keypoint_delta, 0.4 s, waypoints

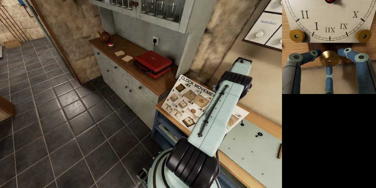R 638 631 583, 1 100 -1, -4 1 100, 47, tips 0 -30 146, 28 16 146, -27 17 146. Base. Camera 1529, 0 75 66, 100 0 0

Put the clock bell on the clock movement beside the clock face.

R501520501499500514500500485t500510497i486494495m514493495 B500500500
